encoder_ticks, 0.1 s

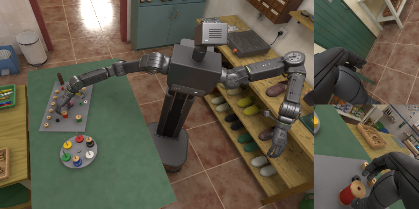R joints -31 44 52 81 59 -47 -12, 295 -712 73, 15 -10 -98, 82 -54 18, 42, tips 13 12 105, 20 67 105, 6 67 105, -8 34 55, -18 33 50. L joints 32 122 -31 126 101 -43 23, 393 410 333, 0 0 -100, -100 0 0, 81, tips 13 10 103, 18 -89 104, 3 -90 105, -11 -90 102, -24 -88 86. Torso joints 815. Base. Camera 920 -145 1156, -61 -1 -79, -18 98 12
1699,2547,2644,2970,2723,1516,1907,42,13,12,105,20,67,105,6,67,105,-8,34,55,-18,33,50,2409,3439,1694,3481,3197,1555,2314,81,13,10,103,18,-89,104,3,-90,105,-11,-90,102,-24,-88,86,815,0,0,2048

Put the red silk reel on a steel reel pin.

1723,2542,2612,2929,2729,1549,1878,42,12,12,105,20,67,105,6,67,105,-8,34,55,-17,33,49,2409,3439,1694,3481,3197,1555,2314,81,13,10,103,18,-89,104,3,-90,105,-11,-90,102,-24,-88,86,815,0,0,2048
